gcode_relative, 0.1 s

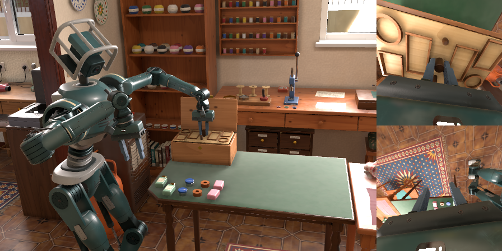R 377 -323 1132, 18 1 -98, -98 0 -18, 49. L 429 462 920, 0 1 -100, -100 1 0, 21. Base. Camera 959 -1574 1740, -27 90 -35, 96 27 -5

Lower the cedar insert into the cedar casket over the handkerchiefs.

T2 G91 G1 X-0.2 Y-0.2 Z-1.9 A0.0 B0.0 C0.0 S0.4
